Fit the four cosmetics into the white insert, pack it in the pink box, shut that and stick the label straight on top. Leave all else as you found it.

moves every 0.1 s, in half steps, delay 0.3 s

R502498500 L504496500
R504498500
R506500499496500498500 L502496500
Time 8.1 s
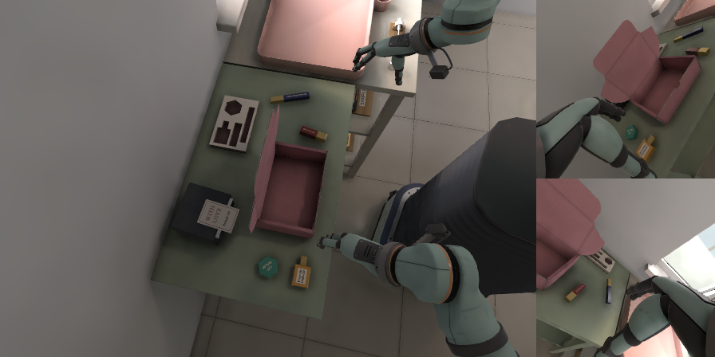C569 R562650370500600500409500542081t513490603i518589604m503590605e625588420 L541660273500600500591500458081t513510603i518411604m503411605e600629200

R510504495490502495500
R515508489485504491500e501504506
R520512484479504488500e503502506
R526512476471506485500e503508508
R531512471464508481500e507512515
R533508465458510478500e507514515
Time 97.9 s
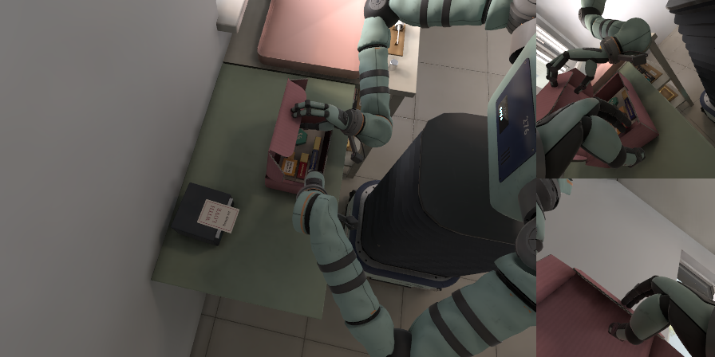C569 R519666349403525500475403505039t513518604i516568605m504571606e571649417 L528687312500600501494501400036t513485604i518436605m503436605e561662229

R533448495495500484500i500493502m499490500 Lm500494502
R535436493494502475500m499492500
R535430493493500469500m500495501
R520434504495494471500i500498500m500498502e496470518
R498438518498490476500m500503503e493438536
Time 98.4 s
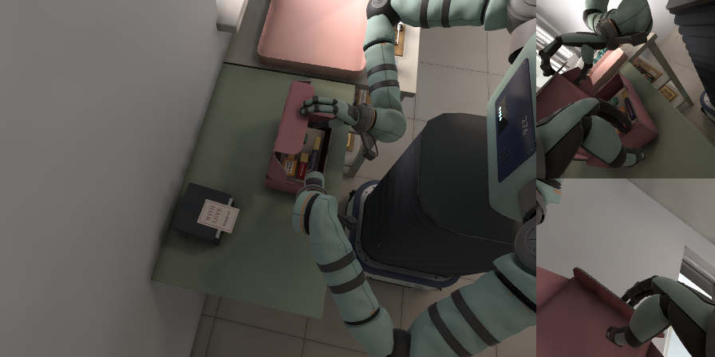C569 R524660348405533499467406508038t513515604i518568605m504563603e573651420 L528687312500600501494501400036t513485604i518436605m503436605e561662229

R483430531500484472500m500504502e501402558
R479422536501478466500m500504501e514372573
R481430536503478464500e530366573
R483446537505478466500e547380562 L502498500
R481460536507478464500 L500476498500498500500
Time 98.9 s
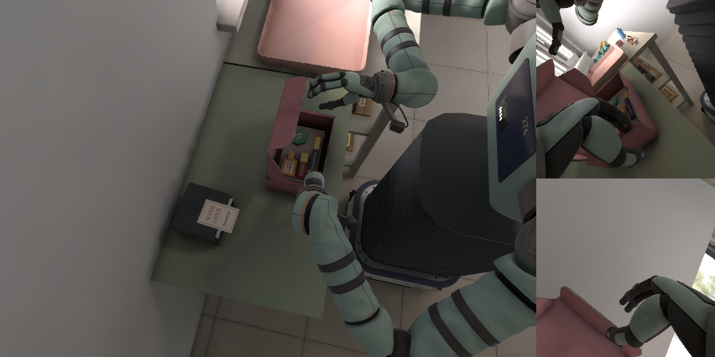C569 R527643351418557491442419507035t513515604i518564606m504561605e573638428 L528687312500600501494501400036t513485604i518436605m504436605e561662229

R479474536511476463500 L500446496502494500500m499495501
R479486536513474463500 L493416485510484499500m500502499
R479498534515472463500 L482398474516474497500m500505498e499462470
R481510532517474467500 L466396479518472498500
R481518530517476471500 L448400493514474499500
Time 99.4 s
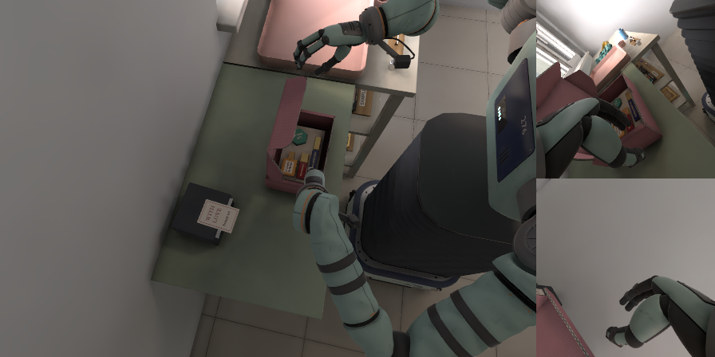C569 R522631360446582482419443487036t513515604i518564606m504563605e585608443 L528682312500600502497502400039t513485604i518436605m503431607e559659227

R481530528518476474500 L432410514508474501500
R481540528518476474500 L425424533500472502500m500501500
R481554528522474474500 L423446553488466501500e434450568
R483566529524474476500 L428470566480462500500e434454585
R488568521518482483500 L451504552484470501500
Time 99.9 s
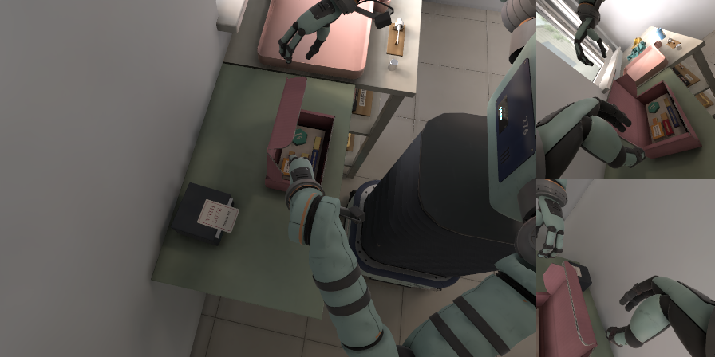C569 R517635369476596486412473460036t513515604i518564606m504563605e591599445 L516655310499599514521514403036t513485604i518436605m503436605e553647225

R495558512511490491500 L479530528490484503500
R502530502506494497500 L497526510496492502500
L502508500
hold
R502498498
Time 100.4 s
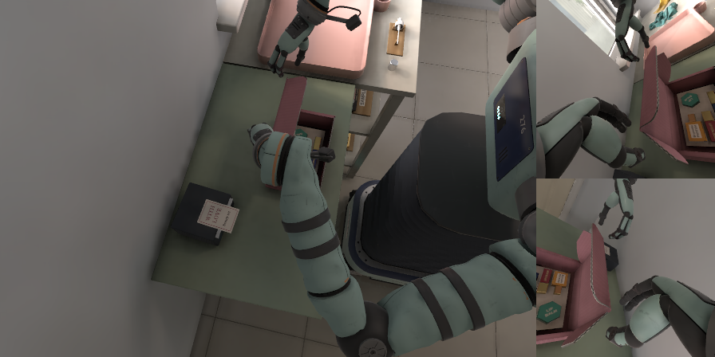C569 R513653376497600500419497442036t513515604i518564606m504563605e585604442 L500653322497600501546502411036t513485604i518436605m503436605e541639240

hold
hold
hold
L502498498
hold
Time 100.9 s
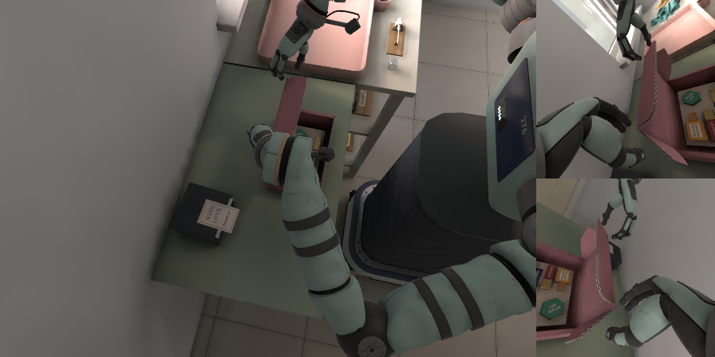C569 R513653376496600501419498441036t513515604i518564606m504564605e584604442 L500653322497600501547502412036t513485604i518436605m503436605e541639240

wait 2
R498520500500500498500 L500520502
R494542499498502496500 L496542504498498496500
R494546495498508496500 L497546508499492494500
R499536490500516496500 L503536510500484496500
R506520482500522498500 L515518513500478500500
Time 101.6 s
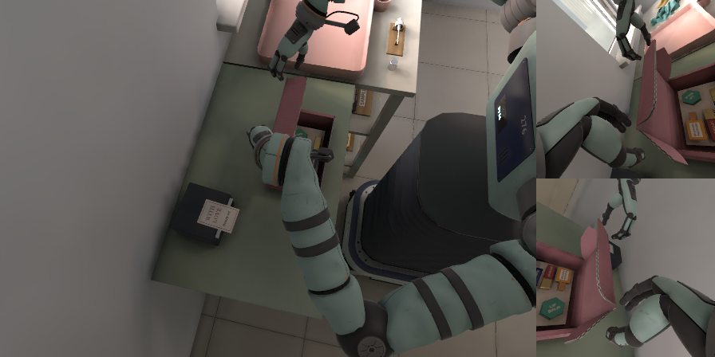C569 R513655376497600501419498441036t513515604i518564606m504563605e584605442 L500655322497600501547502412036t513485604i518436605m503436605e541640240

R510504475500526502500 L521502516500474502500
R515496471500520504500 L526496518502480504500
R519498472501512508500t501501501 L528498519501488506500
R528502478503506512500 L533504509503494512500t502499500
R537506485504500518500t503503501 L540506498504500518500t503498500
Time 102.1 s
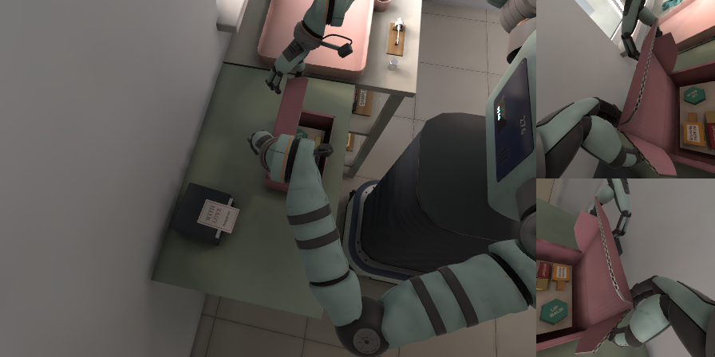C569 R512664372500600500411500455037t512514604i518564606m504564605e580608439 L501664325500600500560500420037t512485604i518436605m503436605e542644242

R541510490506500521500 L543510492506500521500
R541514490506500521500t504504500 L541514492506500523500t504497500e530540479
R539518489504500522500 L539518491504500522500e532544483
R539522491504500522500t505503500 L537520491504500520500t505497500
R537524491506500521500t505503500 L537522493504500520500t505497500
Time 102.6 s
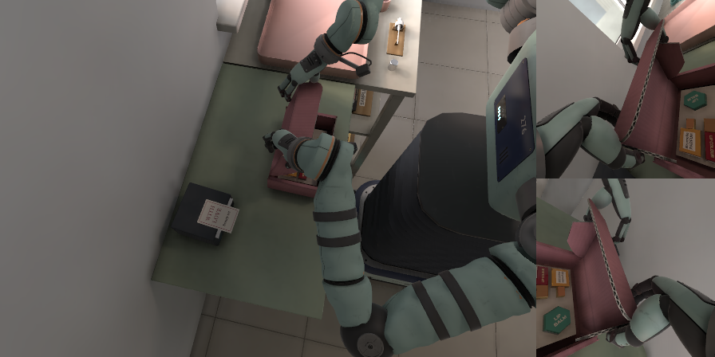C569 R519665368486599504409489459037t510513605i518564606m504564605e581610440 L510665327486599503564511424038t510487604i518436605m503436605e545648239

R533524491506500521500 L535526493504500522500
R531526493504498520500e504544500 L531528493504500522500t504497500
R529528495504498520500t504503499e504544498 L527526492504502520500
R524526496506500519500 L521524494504502518500
R520524498505500514500 L517522493503500514500
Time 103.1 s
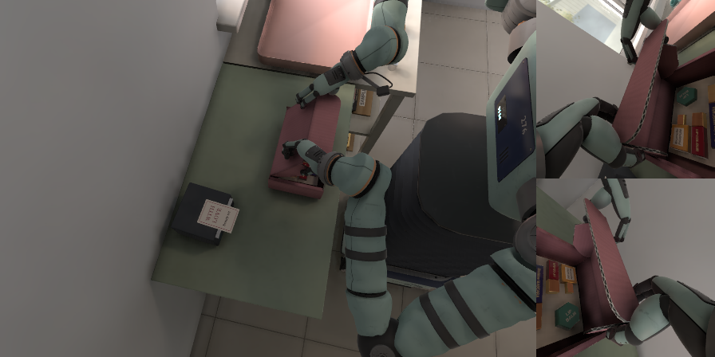C569 R529672365465593508414471458036t513515605i518564606m504564605e583622442 L519672324464593508559529425037t513485604i518436605m503436605e557662233

R512514499503500508500 L512514495501500508500i500502501
Rt502502500i500497500
Rt501502500
Ri500497499 Li500503500
Rt500502500i500497499 Lt501498500
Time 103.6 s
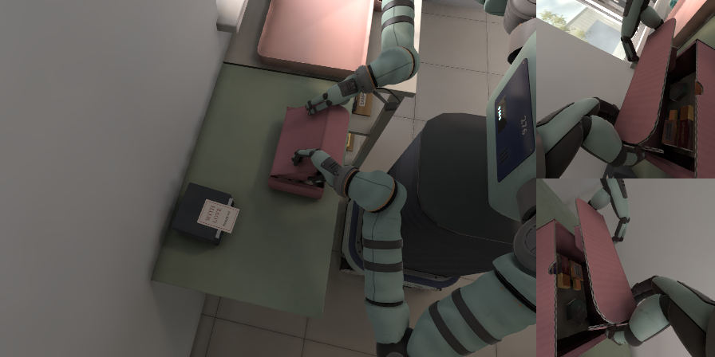C569 R533677365453587511418461457036t514516604i518565606m504564605e584630442 L523677323453588511554539426037t514485605i518435605m503436605e564667230

Ri500497499 Li500503499
Ri500496500 Li500504499
Rt500503500 Lt500498500
hold
Lt500497500
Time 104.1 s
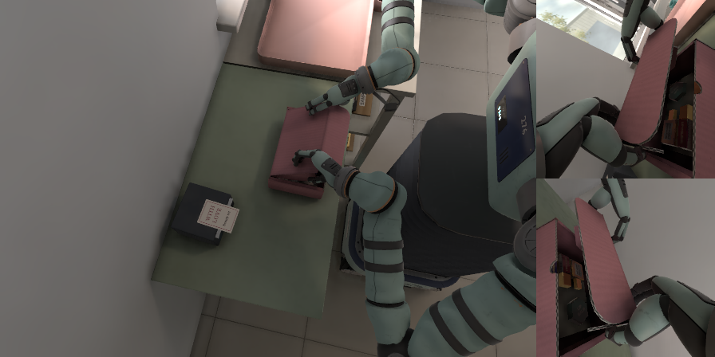C569 R533677365453587511418461457037t514515605i518565605m504564605e584630442 L523677323453587511554539425037t514485605i518435606m503436605e564667229

Rt500503499
Ri500496499
R502498500t500502499i500497499m500502499 Li500504499
R503492506t501501500i500498500m500502500
R505484514 Lt500497499
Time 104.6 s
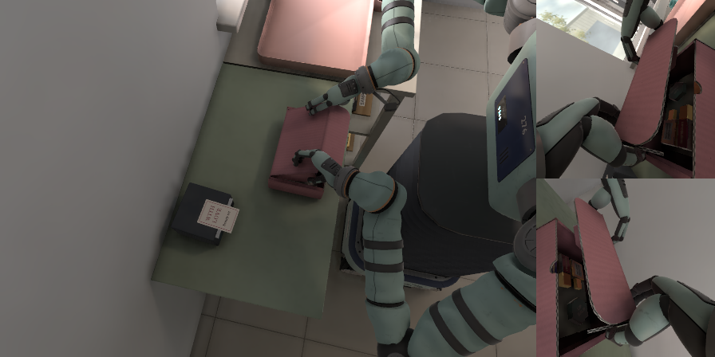C569 R533677365453587511418461457037t513514604i518564605m504563605e584630442 L523678323453588511554539425037t513485605i518436605m503436605e564667229

R503470514498494496500t501501500i500499500
R495454508497488492500t500499500i500502500 Li501504500
R490434503495486488500i500503500 Lt501497499
R488418497493486483500t500498500e511408507
R496422480493498485500e489424487 Li500505500
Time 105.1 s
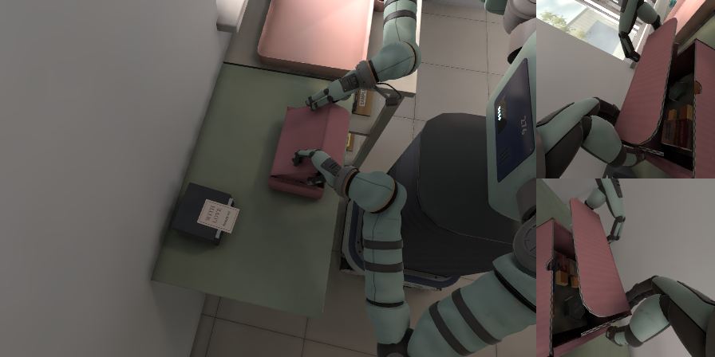C569 R533673367455589509419463455036t513515604i518562605m504565605e587623445 L523678323453588511554539425037t512485604i518436605m503436605e564667229

R506442460495516491500t500499500e459460466 L502498500
R515480447496530496500e429496441 Lt501497500
R519514443496538496500e415520422
R521536440493542491500e414532410 Lt502496500
R524546438485540485500
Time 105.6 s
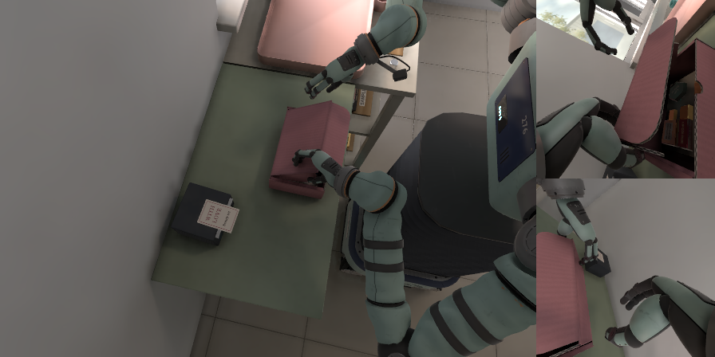C569 R532656362465593504415470458039t513513604i518565605m504566605e580608439 L523677323453587511554539426036t512485604i518436605m503436605e564667230

R521542450481532482500 Lt502496500
R515532465480522482500
R510526483485512493500 L500492496
R504522496493504505500 L499486488t501497500
R504516500499500514500 L483480488498498496500i499504499
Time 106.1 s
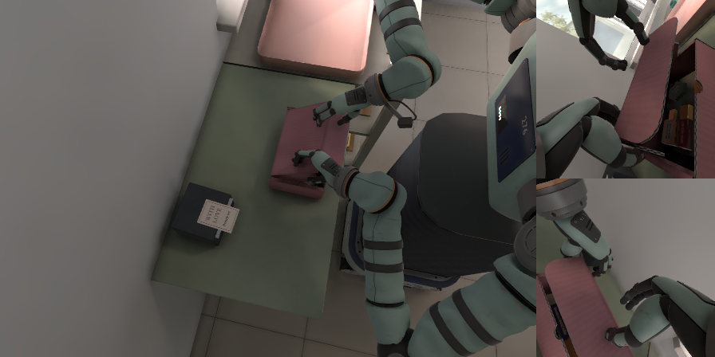C569 R537666347477597505403477490039t513513604i518565605m504566605e565615421 L523677323453588511554539426036t513485604i518436606m503436605e564667230

R506512501498500518500 L460478494495496488500t501499500i499500499
R504508500499500514500 L435480510493498471500t499502500i500497500
L415484529492500459500t499503500
R502500502t500500501 L425502554494508455500i500497501
L451524578496516455500
